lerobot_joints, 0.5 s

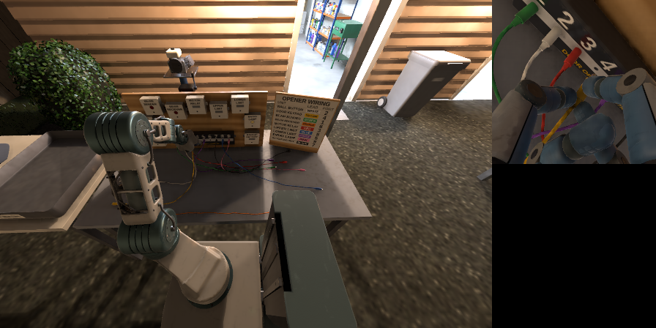R joints 30 56 20 114 1 5 91, 236 -605 126, 3 -65 -76, -100 -4 0, 3, tips 0 -9 157, 25 0 158, 0 13 157, 24 0 99. Torso joints 576. Base. Head -90 48. Camera -60 84 727, 0 -67 -74, -100 0 0
{"j1.pos": 29.9, "j2.pos": 55.9, "j3.pos": 20.4, "j4.pos": 114.2, "j5.pos": 1.2, "j6.pos": 5.1, "j7.pos": 91.2, "grip.pos": 2, "thumb_x.pos": 0.0, "thumb_y.pos": -9.3, "thumb_z.pos": 156.7, "index_x.pos": 25.4, "index_y.pos": 0.0, "index_z.pos": 157.9, "middle_x.pos": 0.0, "middle_y.pos": 12.5, "middle_z.pos": 156.5, "ring_x.pos": 23.8, "ring_y.pos": 0.0, "ring_z.pos": 98.6, "t1.pos": 576.4, "forward.pos": 0.0, "left.pos": 0.0, "turn_left.pos": 0.0, "pan.pos": -90.0, "tilt.pos": 48.0}

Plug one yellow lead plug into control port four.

{"j1.pos": 30.4, "j2.pos": 55.4, "j3.pos": 22.8, "j4.pos": 113.3, "j5.pos": 1.2, "j6.pos": 3.2, "j7.pos": 91.3, "grip.pos": 0, "thumb_x.pos": 0.0, "thumb_y.pos": -5.0, "thumb_z.pos": 154.4, "index_x.pos": 25.1, "index_y.pos": 0.0, "index_z.pos": 157.9, "middle_x.pos": 0.0, "middle_y.pos": 6.5, "middle_z.pos": 153.5, "ring_x.pos": 23.4, "ring_y.pos": 0.0, "ring_z.pos": 98.7, "t1.pos": 576.5, "forward.pos": -0.1, "left.pos": -0.1, "turn_left.pos": 0.0, "pan.pos": -89.9, "tilt.pos": 48.0}
